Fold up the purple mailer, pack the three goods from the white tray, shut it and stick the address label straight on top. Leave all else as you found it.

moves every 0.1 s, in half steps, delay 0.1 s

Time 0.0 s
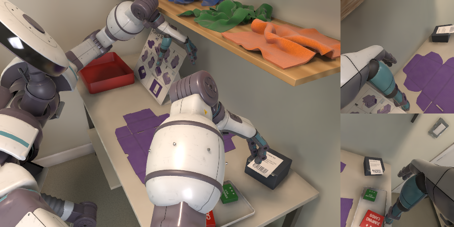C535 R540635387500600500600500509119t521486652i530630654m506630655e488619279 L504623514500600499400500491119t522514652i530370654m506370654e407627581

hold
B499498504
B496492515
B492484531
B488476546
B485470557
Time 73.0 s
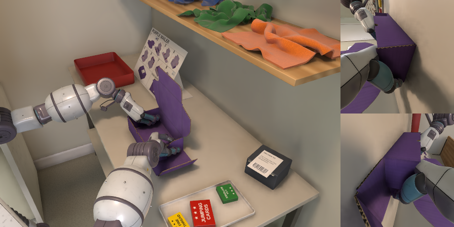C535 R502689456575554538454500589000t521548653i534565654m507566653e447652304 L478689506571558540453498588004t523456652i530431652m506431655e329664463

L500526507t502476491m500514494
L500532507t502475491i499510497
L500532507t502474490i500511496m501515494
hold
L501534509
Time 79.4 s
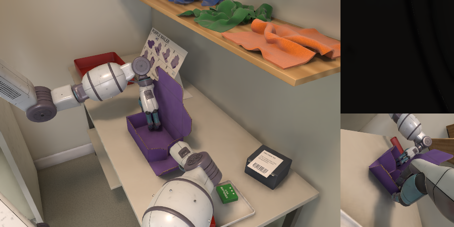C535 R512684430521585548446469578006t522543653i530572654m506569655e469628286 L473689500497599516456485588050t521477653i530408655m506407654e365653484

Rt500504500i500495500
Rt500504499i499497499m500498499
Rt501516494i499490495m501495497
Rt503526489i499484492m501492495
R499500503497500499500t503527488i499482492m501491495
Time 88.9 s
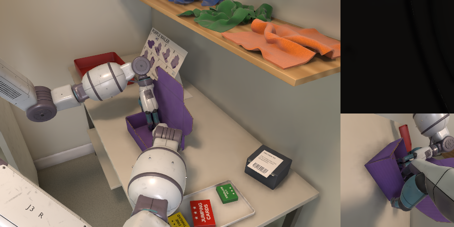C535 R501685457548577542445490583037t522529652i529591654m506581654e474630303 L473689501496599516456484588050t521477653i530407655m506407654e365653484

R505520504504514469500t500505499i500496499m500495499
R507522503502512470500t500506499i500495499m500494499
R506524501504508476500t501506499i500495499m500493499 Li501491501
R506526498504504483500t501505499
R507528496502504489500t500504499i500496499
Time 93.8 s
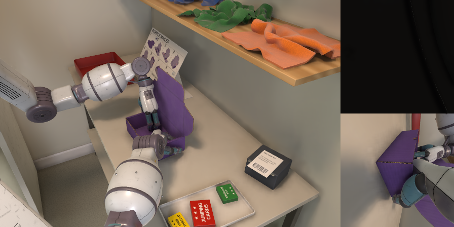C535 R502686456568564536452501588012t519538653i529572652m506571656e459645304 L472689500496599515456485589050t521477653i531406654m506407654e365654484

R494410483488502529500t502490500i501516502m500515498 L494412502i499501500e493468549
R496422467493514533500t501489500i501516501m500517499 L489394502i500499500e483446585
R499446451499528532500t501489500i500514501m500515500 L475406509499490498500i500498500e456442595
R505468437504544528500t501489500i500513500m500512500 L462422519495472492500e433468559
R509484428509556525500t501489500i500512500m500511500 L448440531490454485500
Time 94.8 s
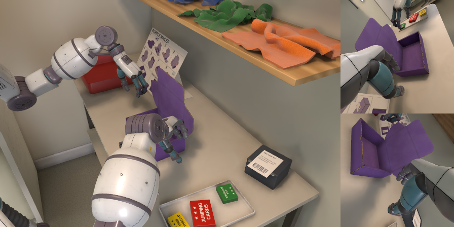C535 R506663427544590507520483596084t521506653i530613655m506609654e454643291 L455654512508599510416501554050t521477653i530407654m506407654e339648496

R539522397514584529500i500499500 L440466540493448481500
R544536398514584529500i500498500 L466486522496470490500
R547546399511582529500i500497500
R551548401511582529500 L501506502
R548546401511582529500
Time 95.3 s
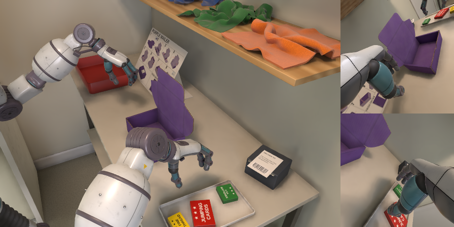C535 R515669401519598497581486557084t521505653i530611654m506610654e433654291 L446647518516598509404513527050t521477653i530407654m506407654e326653486

R547544399511582529500
R535536418508564523500
R518522458503536512500
hold
R498504501
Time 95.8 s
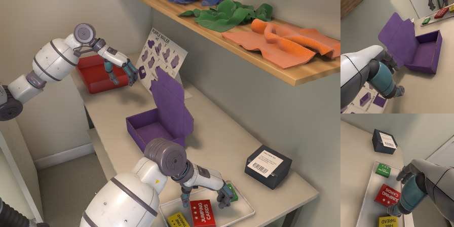C535 R523677383499600501600500509084t521505653i530610655m506610654e423661300 L446647518515598509404512527050t521477653i530407654m506407654e326653487

hold
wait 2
L499502498
R499502498
hold
hold
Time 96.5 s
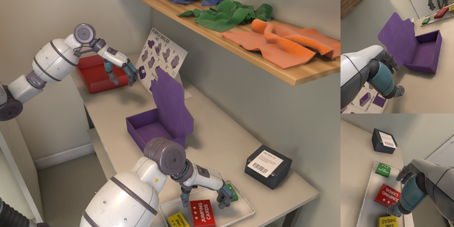C535 R523677383500600500600500509084t521505653i530610655m506610654e423661300 L446648518515598509404512527050t521477653i530407654m506407654e326653486

hold
R504538500
R509570499500498500500
R506572498
R503542501
R498526501
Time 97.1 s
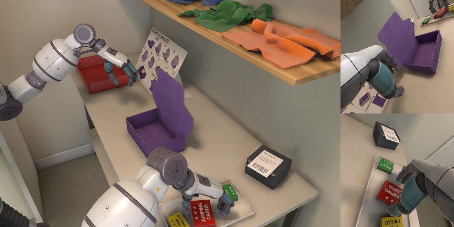C535 R524686382500600499600500510084t521505653i530610655m506610654e421662299 L446648518515598509404512527050t521477653i530407654m506407654e326653486

R498526501
R497518499
R500508500
hold
hold
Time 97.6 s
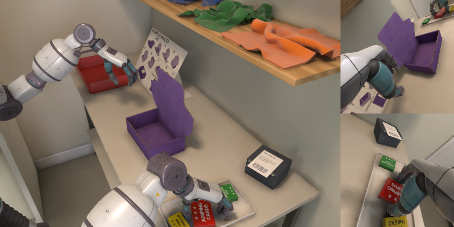C535 R524690383500600500600500510084t521506653i530610655m506610654e419662299 L446648518515598509404512527050t521477653i530407654m506407654e326653486

Rm500501501 L502500499
Rt500503500i500496500m500497501
Rt500505500i500495500m500495500
Ri500495500m500495500
Rt500505500i500495500m500495500
Rt500505500i500495500m500495500
Rt500505500i500495500m500495500
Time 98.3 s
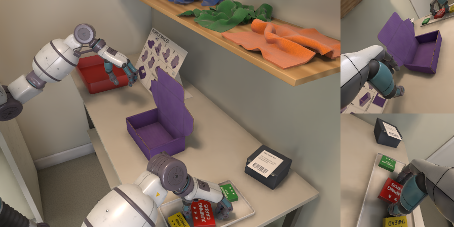C535 R524690383500600500600500510076t521508653i530605654m506606654e419662299 L446648518515598509404512527050t521477653i530407654m506407654e326653486

Rt500505500i500495500m500495500
Rt500505500i500495500m500495500
Rt500505500i500495500m500495500
Rt500506500i500495500m500495500
Ri500495500m500495500
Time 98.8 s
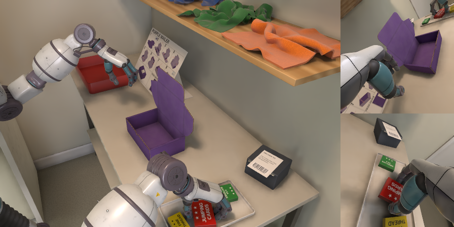C535 R524690383500600500600500510066t521512653i529600654m506598654e419662299 L446648518515598509404512527050t521477653i530407654m506407654e326653486

Rt500501500i500495500m500501500
Ri500495500m500501500
Rt500502500i501500500m500499500
Rt501509500i500496500m500497500
Rt501516499i500492499m500495499
Rt501520498i500488498m500493498
hold
R500482500t501519498i500488498m500492499
R498438501
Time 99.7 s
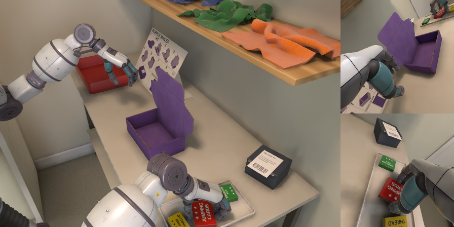C535 R524690383500600500600500510060t521515653i530596654m506596654e419662299 L446648518515598509404512527050t521477653i530407654m506407654e326653486

R494402513500492500500e539490501
R482398535500478500500e549484499
R468420561498462501500e551482498
R456442583498446501500e549484502
R450460593500438500500e548484505
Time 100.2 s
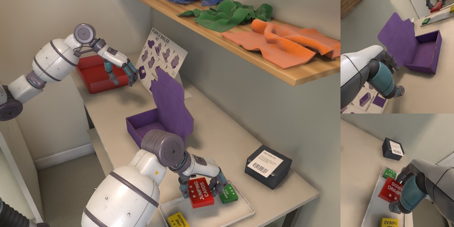C535 R519670391501600500596500528060t521515653i530595654m506596655e427659299 L446647518515598509404512527050t521477653i530407654m506407654e326653486

R448468597501436502500
R448466600501436502500
R447468603501434502500
R447478603502434503500
R450486603502434503500
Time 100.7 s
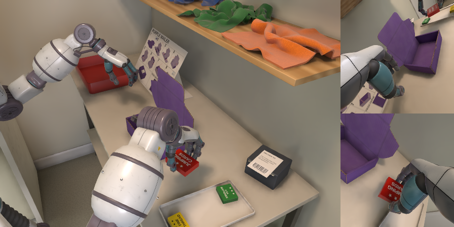C535 R506662416501600499567500574060t521515653i530595654m506596655e441655303 L446648518515598509404512527050t521477653i530407654m506407654e326653487

R451494605502434503500
R452498607503436501500
R450502608503436501500
R450504608501436502500
R450504608502434503500e541480590
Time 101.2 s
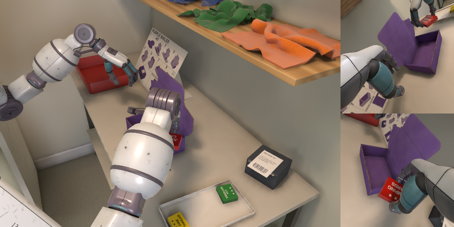C535 R494662442501600499517501598060t521515653i530595654m506596655e454651317 L446648518515598509404512527050t521477653i530407654m506407654e326654487

R452506607502436503500e535478599
R450506608502436503500e533476604
R450504608501436502500e532470610
R464518596501444502500
R487540577503460501500
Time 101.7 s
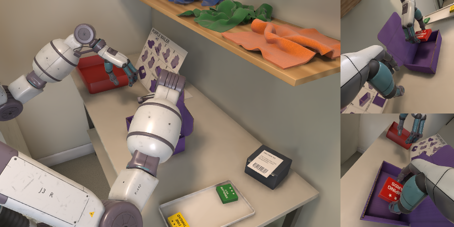C535 R482663468500600499463501593060t521515653i530595654m506596655e464645341 L446648518515598509404512527050t521477653i530407654m506407654e326654487

R502550548501478502500
R504530521
R503506505502498499500
hold
R499500498
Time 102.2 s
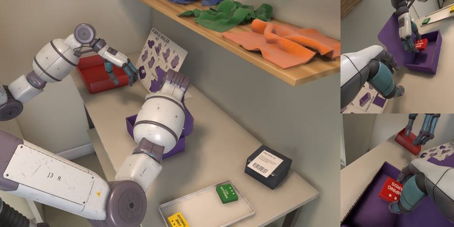C535 R482670477500600500450500586060t521515653i530595654m506596655e465641353 L446648518515598509404512527050t521477653i530407654m506407654e326653487

hold
hold
R501498502
hold
hold
hold
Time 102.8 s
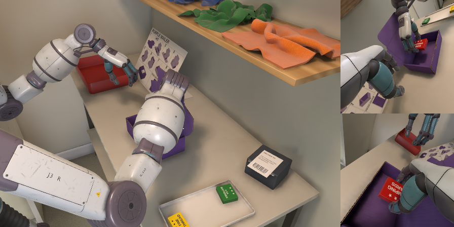C535 R482670477500600500450500586060t521515653i530595654m506596655e465641353 L446648518515598509404512527050t521477653i530407654m506407654e326654487

R501524502
R499548503
R497568502
R498568504
R499562503
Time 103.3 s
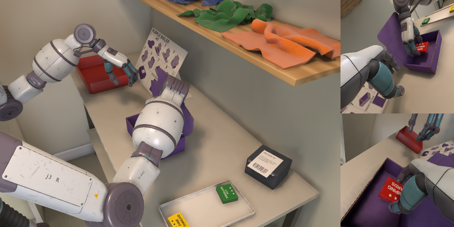C535 R482678477500600500450500586060t521515653i530595654m506596655e463643353 L446648518515598509404512527050t521477653i530407654m506407654e326654486

R498556501t500519498m501493498
R500538500
R499524498
hold
R500504500
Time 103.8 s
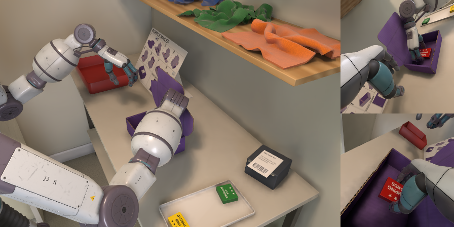C535 R482690478500600500450500586060t521515653i530595654m506596654e460645353 L446648518515598509404512527050t521477653i530407654m506407654e326654487

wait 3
Rt500510499i500494499m500496499
Rt501500500i500499500m500499500
Rt500499500i500501500m500501500
hold
Rt499500500i500501500m500501500
Ri500501500m500502500
Rt500496500i500506500m500505500
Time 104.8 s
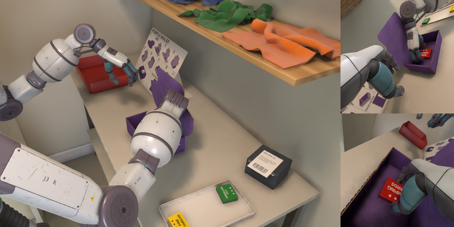C535 R482691478500600500450500586065t521512653i530597654m506597654e460646353 L446648518515598509404512527050t521477653i530407654m506407654e326654486

Rt500495500i500507500m500507500
Rt501497500i500506500
Rt500501500
Rt500503500
R500498500
R499472498
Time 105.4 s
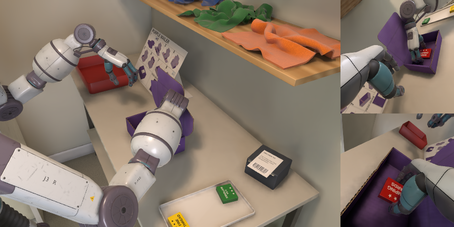C535 R482690478500600500450500586074t521510653i530604654m506604654e460646353 L446648518515598509404512527050t521477653i530407654m506407654e326654486

R499428498
R494392490
R484386475
R481406448498504501500
R488430422498514501500
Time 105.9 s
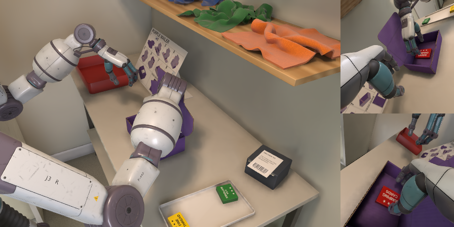C535 R480670474501600500450500587073t521511653i530605654m506604654e464643351 L446648518515598509404512527050t521477653i530407654m506407654e326653486

R509456402499530503500
R535480395499546503500e477524394
R558494394498558501500
R566500396498562501500
R566500396498562501500
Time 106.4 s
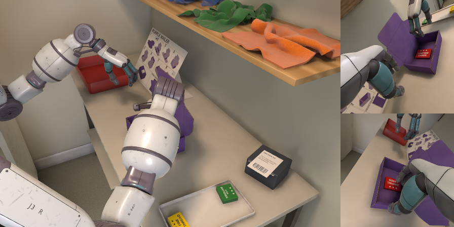C535 R487662450500600500483500598073t521511653i530605654m506605654e462646329 L446648518515598509404512527050t521477653i530407654m506407654e326653486

R565498397500562500500
R566500399500562500500e458514420
R568502398499562498500e458512430
R576508407499564498500e461512447
R587518421499564498500e467512467
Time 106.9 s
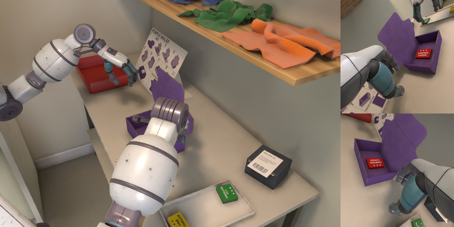C535 R503661425499600501536500593073t521511653i530605654m506605654e452650307 L446648518515598509404512527050t521477653i530407654m506407654e326654486

R598532438497564499500e471514492
R604540450497564499500
R606542458499562498500
R605548459499562498500
R606546458498562497500
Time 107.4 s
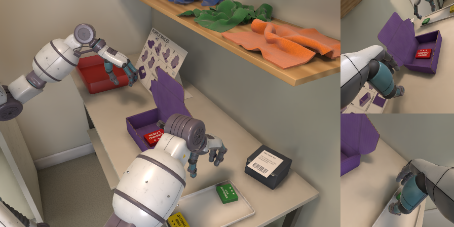C535 R528669410499600501579501561073t521511653i530605654m506605654e446653305 L446648518515598509404512527050t521477653i530407654m506407654e326653486

R606544461498562497500
R585536470496550498500
R545520485
R512504497498508497500
hold
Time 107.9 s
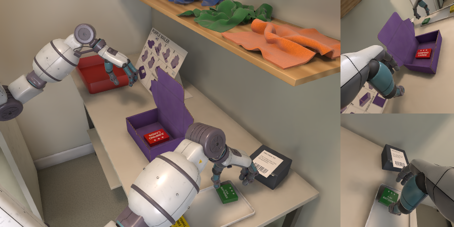C535 R547677403499600500596501527073t521511653i530605654m506605654e446655316 L446648518515598509404512527050t521477653i530407654m506407654e326653486

hold
R500502500
hold
R502504499
hold
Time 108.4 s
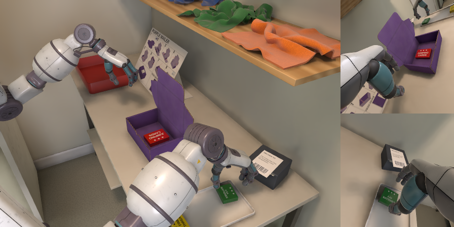C535 R547677403500600500596500526073t521511653i530605654m506605654e446655316 L446648518515598509404512527050t521477653i530407654m506407654e326653486

R500502500
hold
hold
R500520500t500501500
R500540500
R498554501
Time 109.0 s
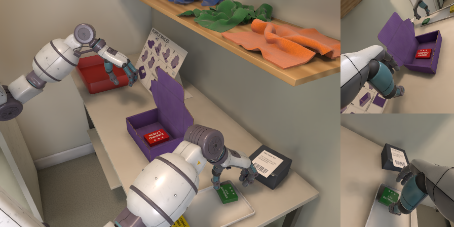C535 R547680403500600500596500526073t521511653i530605654m506605654e445655316 L446648518515598509404512527050t521477653i530407654m506407654e326653486

R498548501
R487530499
R477514493
R470502491
R473504491
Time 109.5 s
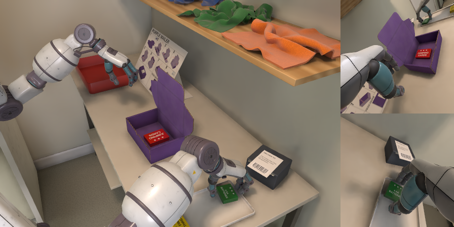C535 R544688403500600500596500526073t521511653i530605654m506605654e441657315 L446648518515598509404512527050t521477653i530407654m506407654e326653486

R482514495
R493522500
R500516500
R500506500
R500506500
Rm499500500
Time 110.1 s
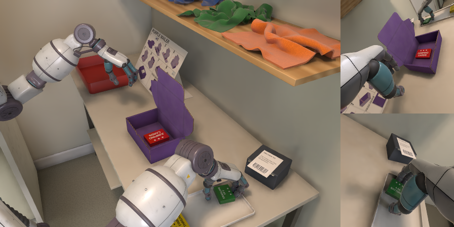C535 R541690402500600500596500526073t521511653i530605654m506605654e438659313 L446648518515598509404512527050t521477653i530407654m506407654e326653486

Rt501501500
Rt501504500i500496500m500497500
Rt501505500i500494500m500495500
hold
Rt500505500i500495500m500495500
Rt500505500i500495500m500496500
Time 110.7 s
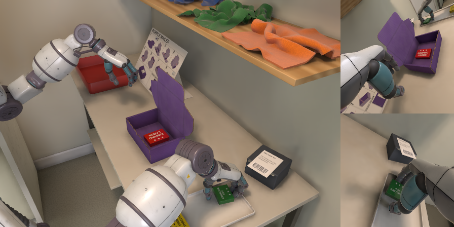C535 R541690402500600500596500527067t521513653i530601654m506601654e438659313 L446648518515598509404512527050t521477653i530407654m506407654e326653486

Rt500505500i500495500m500495500
Rt500505500i500495500m500496500
Rt500505500i500495500m500496500
Rt500505500i500495500m500496500
Rt500505500i500495500m500496500
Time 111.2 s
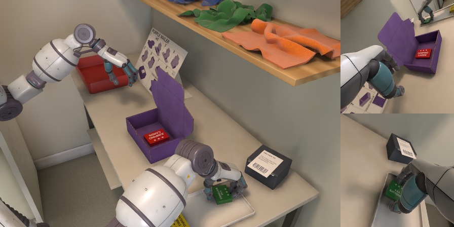C535 R541690402500600500596500526058t521516653i530596654m506594654e438659313 L446648518515598509404512527050t521477653i530407654m506407654e326653486

Rt500505500i500495500m500496500
Rt500505500i500495500m500496500
Rt501505500i500495500m500496500
Rt501501500i499500500m500501500
Rt501508499i500497499m500499499
Rt501515498i500493499m500497499
Rt502519497i500489498m500494498
Rm500494499
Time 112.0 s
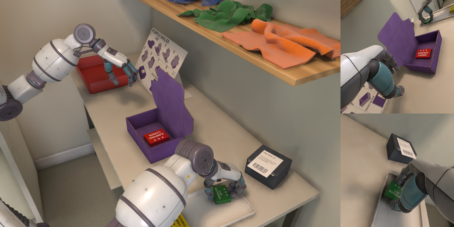C535 R541690402500600500596500526049t521521653i530591654m506590654e438659313 L446648518515598509404512527050t521477653i530407654m506407654e326653486

R500482500t501518498i500488498m500493499
R500438500
R488402508e527488502
R464394518500496500500
R434420530498494501500
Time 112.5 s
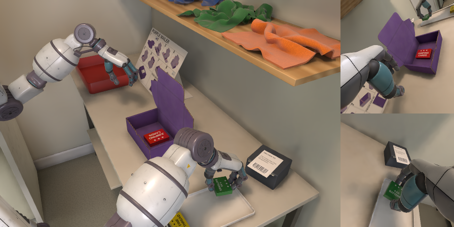C535 R539677403500600500596500527048t521521653i530590654m506590655e440658313 L446647518515598509404512527050t521477653i530407654m506407654e326653487

R414440543498490501500
R402460551498490501500
R399466553499490503500
R398470556501490502500
R401472561501488502500
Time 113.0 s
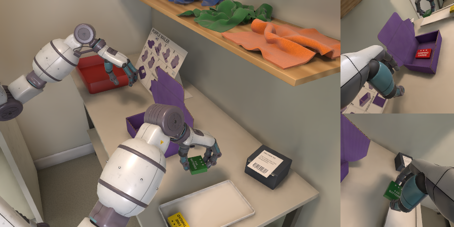C535 R517664414500600500594500534048t521521653i530590654m506590655e437660316 L446648518515598509404512527050t521477653i530407654m506407654e326653487

R409482573498488501500
R423490587498488501500e494508558
R432500598499488503500e495506567
R440506603499490503500e515496557
R444506605501490502500e536484548
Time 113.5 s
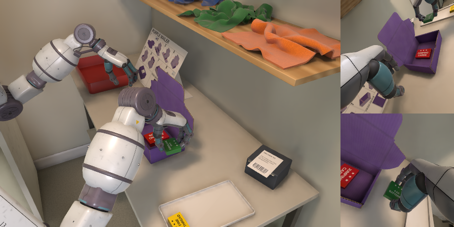C535 R497661434500600500590500543048t521521653i530590654m506590655e434662328 L446648518515598509404512527050t521477653i530407654m506407654e326654487

R445508604501490502500e555476541
R457522596501490502500e558472532
R481546581501492502500e547476522
R499550555e525486513
R502534525
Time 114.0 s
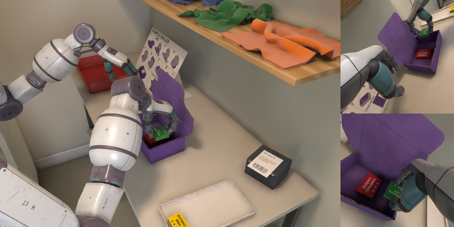C535 R488668457500600499587500550048t521521653i530590654m506590655e445657339 L446647518515598509404512527050t521477653i530407654m506407654e326653487

R500508507503498501500
R499498498
hold
hold
hold
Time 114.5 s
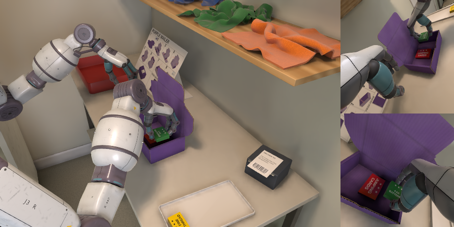C535 R488670459500600500586500551048t521521653i530590654m506590655e446656339 L446648518515598509404512527050t521477653i530407654m506407654e326653486

hold
R500498500
hold
hold
hold
R500526500
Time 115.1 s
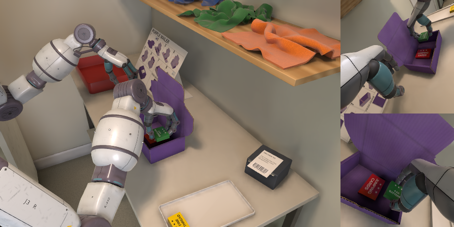C535 R488670459500600500586500551048t521521653i530590654m506590655e446656339 L446648518515598509404512527050t521477653i530407654m506407654e326653486

R500552500
R499570498
R500564500
R500560500
R500554500e490506488
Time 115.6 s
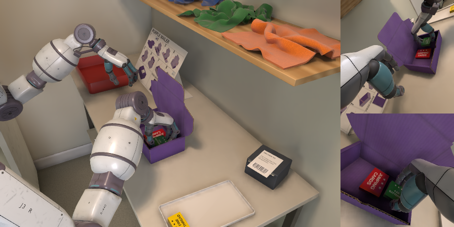C535 R488683459499600500586501551048t521521653i530590654m506590655e442658337 L446648518515598509404512527050t521477653i530407654m506407654e326653486

R498540501
R499522503
R498510504
R498504501
hold
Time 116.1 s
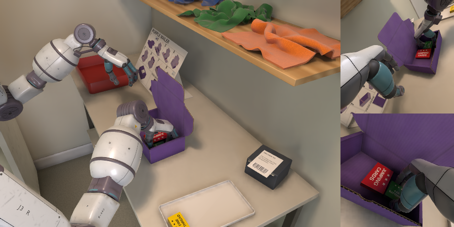C535 R488690460500600500586500551048t521521653i530590654m506589655e440659336 L446648518515598509404512527050t521477653i530407654m506407654e326653487

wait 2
Rt500509499i500494499m500496499
Rt500501500i500499500m500499500
R500500500t500499500i500501500m500501500
hold
Rt501500500i500501500m500501500
Rt500499500i500502500m500502500
Rt500496500i500506500m500506500
Rt500495500i500508500m500510500
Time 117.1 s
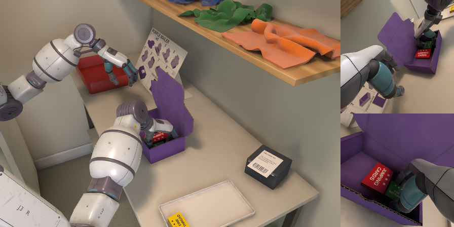C535 R487690460500600500586500551054t521518653i530593654m506592655e440659335 L446648518515598509404512527050t521477653i530407654m506407654e326654486

Rt500498500i500507500m500507500
Rt501501500i500502500m500504500
Rt501503500i500499500m500502500
hold
R500474500t500501500m500501500
R497430499
